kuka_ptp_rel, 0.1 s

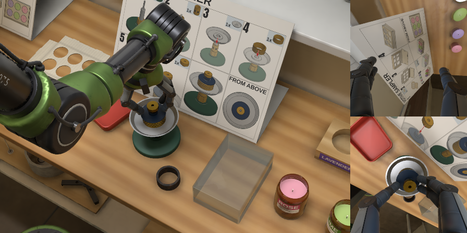R joints -19 14 64 24 -102 45, 472 -47 129, 10 -4 -99, 89 -44 11, 35, tips 0 -27 146, 12 26 147, -12 25 146. L joints 41 1 105 -28 -108 -46, 383 547 280, 35 29 -89, -94 11 -33, 126, tips 0 75 145, 12 -74 147, -12 -74 147. Torso joints 819. Base. Camera 39 -726 1154, 35 48 -80, 77 -64 -4

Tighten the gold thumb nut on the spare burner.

R: PTP_REL {A1 -1.11, A2 0.42, A3 -0.59, A4 -6.62, A5 -1.60, A6 -11.96}
